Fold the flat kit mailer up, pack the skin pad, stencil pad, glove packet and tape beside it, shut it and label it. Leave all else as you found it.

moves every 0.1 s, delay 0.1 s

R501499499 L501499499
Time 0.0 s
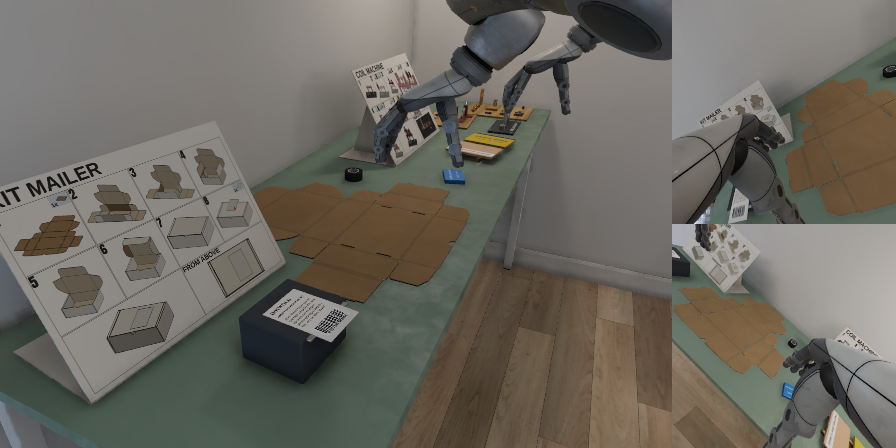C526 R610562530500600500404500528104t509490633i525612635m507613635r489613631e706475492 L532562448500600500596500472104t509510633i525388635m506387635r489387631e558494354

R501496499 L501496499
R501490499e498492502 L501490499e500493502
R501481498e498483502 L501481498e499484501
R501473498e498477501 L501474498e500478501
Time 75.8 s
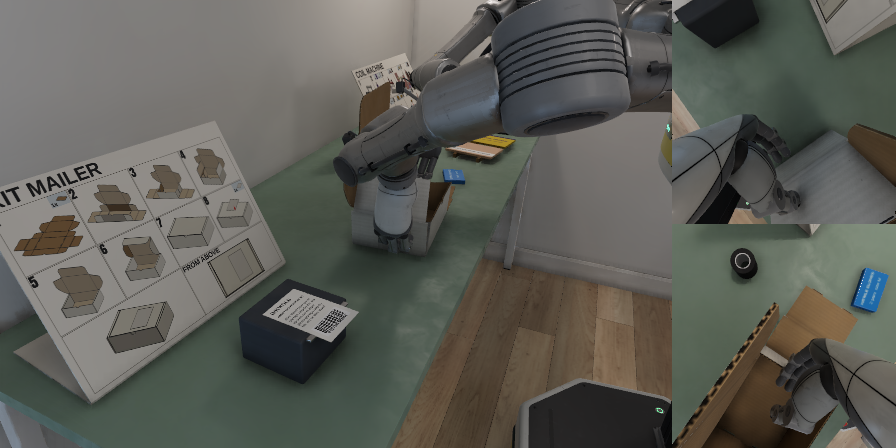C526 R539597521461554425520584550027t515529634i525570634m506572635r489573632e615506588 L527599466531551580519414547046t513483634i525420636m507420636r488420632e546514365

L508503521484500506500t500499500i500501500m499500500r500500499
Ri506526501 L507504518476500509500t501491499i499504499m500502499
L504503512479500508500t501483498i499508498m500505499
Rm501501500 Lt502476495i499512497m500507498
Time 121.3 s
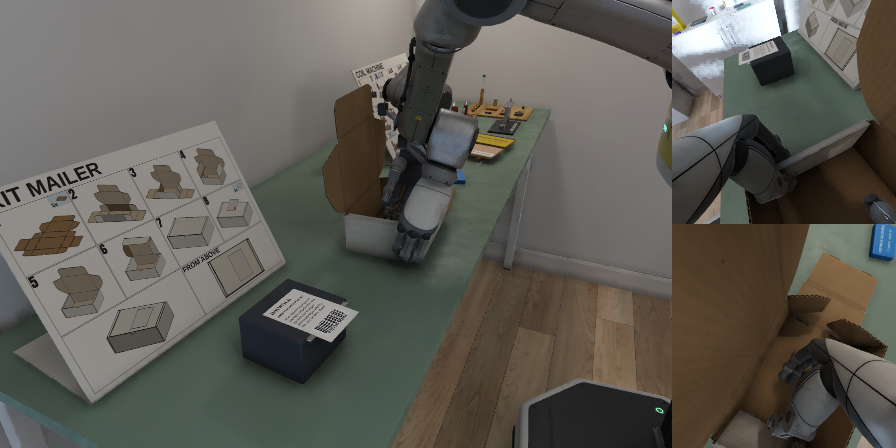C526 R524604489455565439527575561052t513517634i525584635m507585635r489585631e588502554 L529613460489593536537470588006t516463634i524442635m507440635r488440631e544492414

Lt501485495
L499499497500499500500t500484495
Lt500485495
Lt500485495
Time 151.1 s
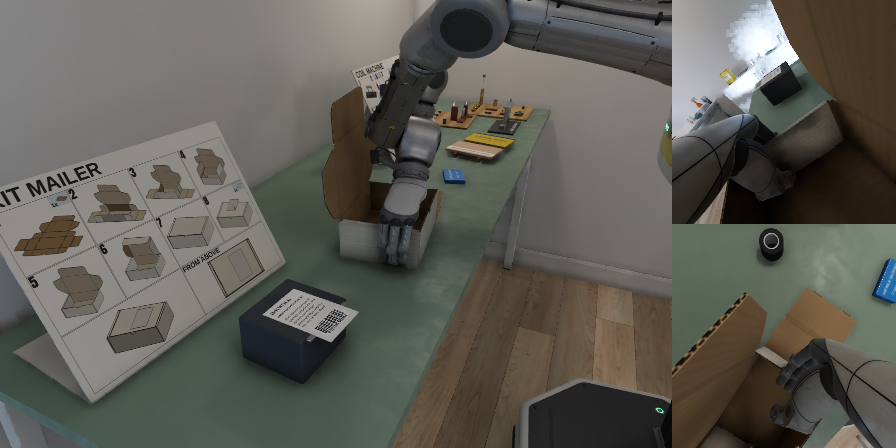C526 R531596510466554423518584551027t515529634i525571635m506572636r489572632e605506579 L524616460498600495532505595006t517458633i525436635m507435635r489434631e544504431

L498501496503500499500m500501500
L498500495503500499500t500501500i500499500m500499500
L498499494503500499500t500499500i500499500m500499500r500501500
Ri503515501 L498493495505500498500i500499500
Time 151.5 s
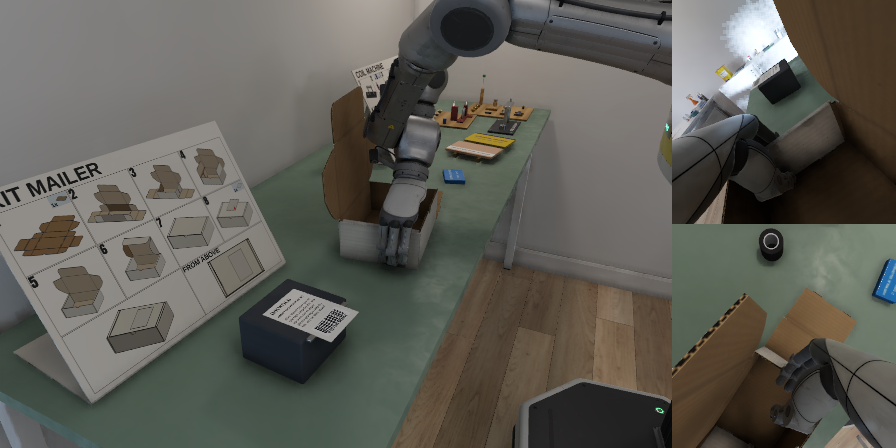C526 R531596510466554423518584551027t515529634i525571635m506572636r489572632e605506579 L523616459499600499532501595009t517461634i525436635m507435635r489434631e543504429

Rr498511501 L498488496506500498500i500502500
Ri503516502 L499484496506500498500t501495498
L499483496506500498500t501494498
L499482497506499498500t502492497
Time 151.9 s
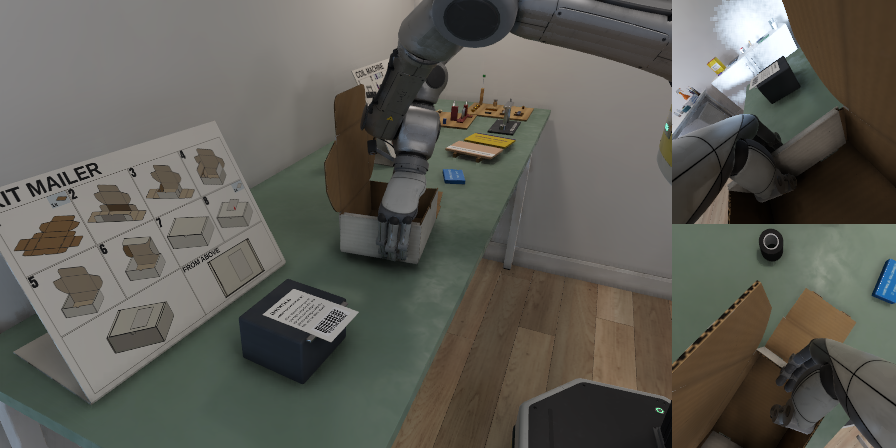C526 R531596510466554423518584551027t515529634i525572635m506572636r489572631e605506579 L523611459502600507532493594012t516465635i525437635m507435635r489435631e543500422

L499484496506499498500t502490497
L499489496t502488496
Lt502489497
Lt502491497
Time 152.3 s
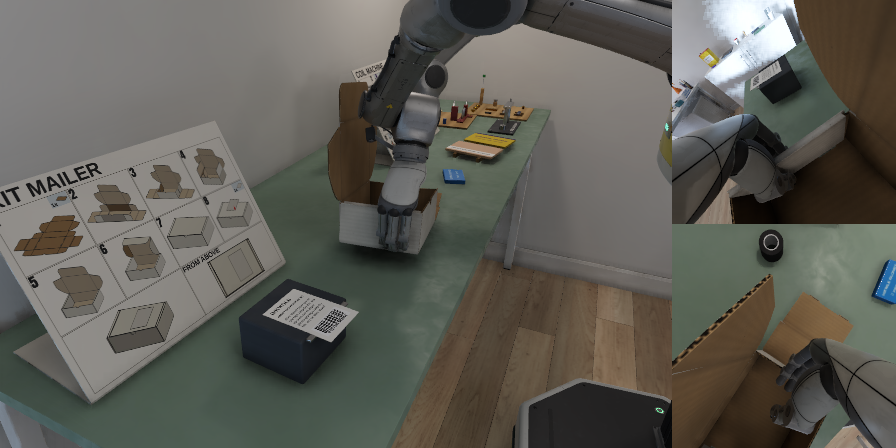C526 R531596510466554423518584551028t515529634i525573636m506572636r489573631e605506579 L523606458504599513531486594009t517461633i525437635m507435635r489435631e543495415

Ri503514501 L499499499500500500500t500499500i500498500m500501500
Lt500503500m500505500r500504501
Rr498509502 Lt499503501
Ri503513501 Lt500501501m499500500r500504500
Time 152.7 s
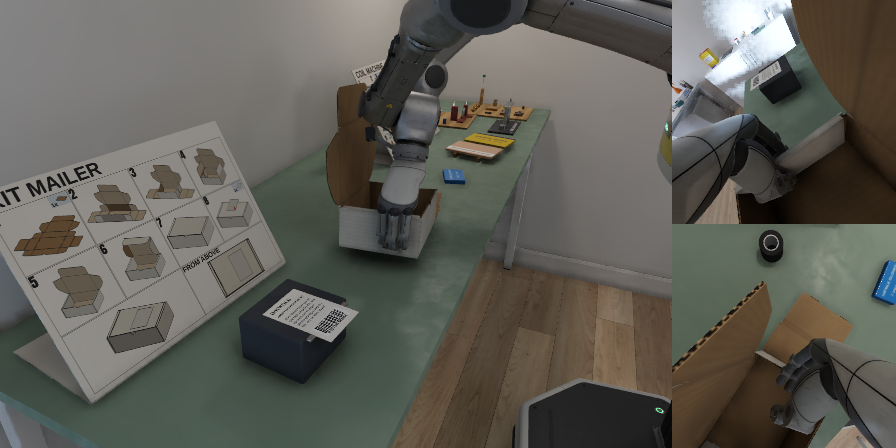C526 R531596510466554423518584551028t515529634i525573636m506572636r489574631e605505579 L523606458504599513531486594011t516464634i525435635m507437636r489437632e543495415

Lt502484495i499507498m499502498
Lt504468487i498514495m500506496r500504498
Lt505463481i497518492m500511494r500507497
Ri504512501 Lt504467483
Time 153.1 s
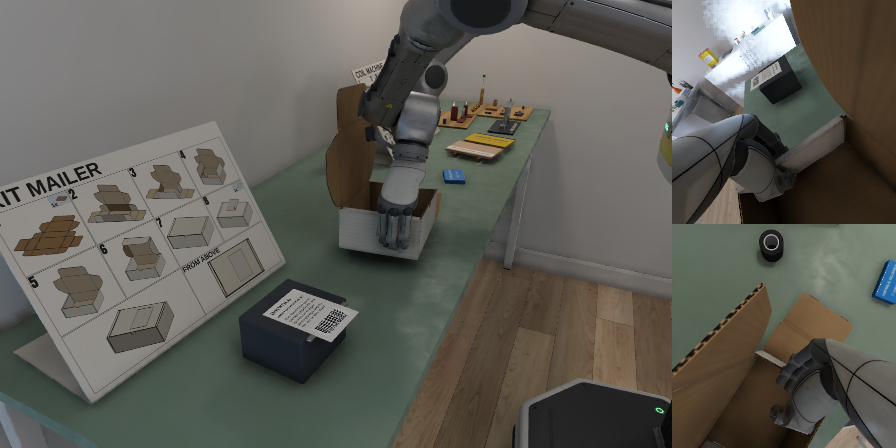C526 R531596510466554423518584551028t515529634i525573636m506572636r489573632e605506579 L523606458504599513531486594005t517459633i524439634m507438634r489439631e543495415

Rr498508501 L499501499t504467484i498517493
L500506499t503467484m499510496
Ri503511501 L500511500t503467484
L500514502t503467483
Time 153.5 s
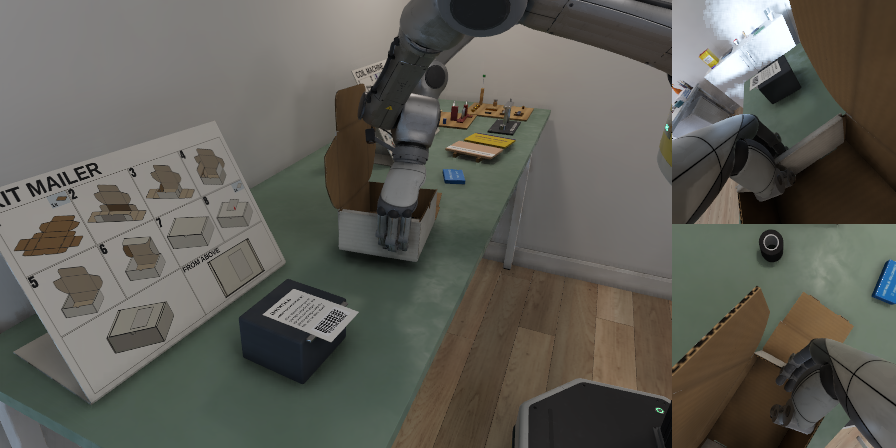C526 R531596510466554423518584551028t515529634i525573636m506572636r489573632e605506579 L523607458504599513532486594004t517459633i525439634m506438635r489439631e543496415

L501514503500500500500t503468484m500511495
L501511504497500501500t503469484i496518492r500508497
L502507505495500502500t503469484
L502505506493500502500t502470484
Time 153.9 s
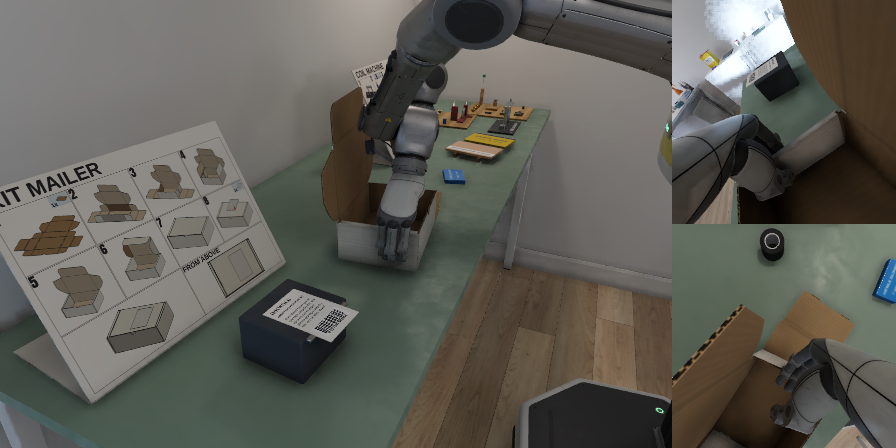C526 R531596509466554423518584551028t515529634i525573636m506572636r489572631e604506579 L523612457503599510532490594003t517457633i523438634m507437635r489438632e542500417

L502506506493500502500t502470485i499520491m499512494r500509496
Ri502511501 L502508506493499502500t502471486
L502510506493499503500t503469484i500519492m499511495r500507497
Ri502510501 L502512506493499503500t503469484
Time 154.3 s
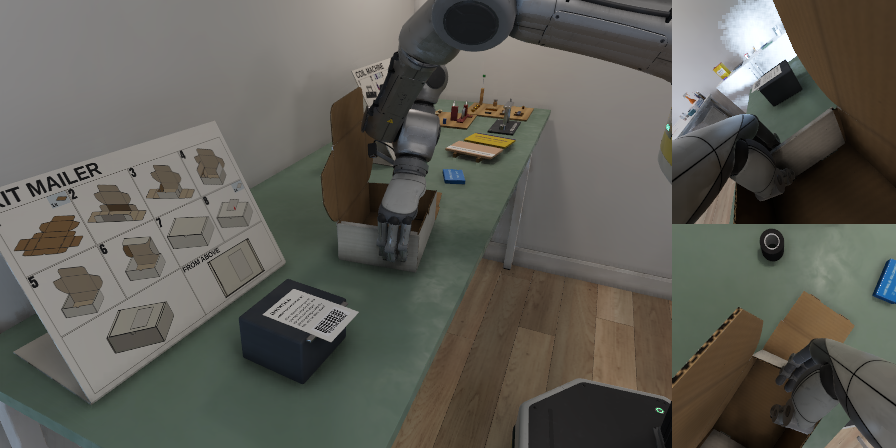C526 R531596510466554423518584551028t515529634i525573636m506572636r489572631e604506579 L523613458500600500532500595003t518456632i523437635m507437635r489437632e543501425

L502513505493500502500t503470484r500507497
Ri501510501 L501513505t503470485i496519492r500507497
Lt503471485
Ri501509501 Lt503472485r500507498
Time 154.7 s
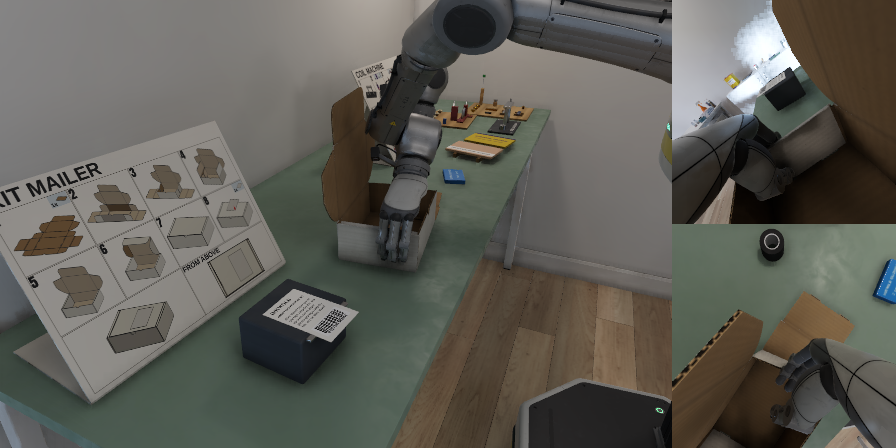C526 R531596510466554423518584551028t515529634i525573636m506572636r489572631e604506579 L523613458497600491532510594002t518454631i527436635m507435635r489435632e544503431

Lt503472485r500506498
Lt503472485
Lt503472485
Rr499510502 L500512502t503472485
L499512501t503472486
Ri501508502 L499512500t503472486
L498512498t503472486
Ri501507501r498511501 L498512497t503472485
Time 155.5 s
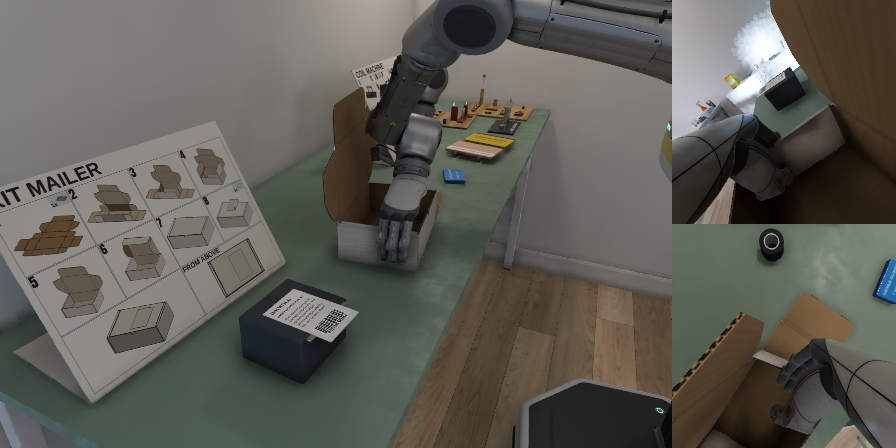C526 R531596510466554423518584551028t515529634i525573636m506572636r489572632e604506579 L523613458497600491532509594002t518454631i527436635m507435635r489435632e544504431

L497512496t503471485
Ri501506500 L497512495500499500500t503471485
L497512495499499500500t503471485
Rr499512502 L497513496497500500500t503470485
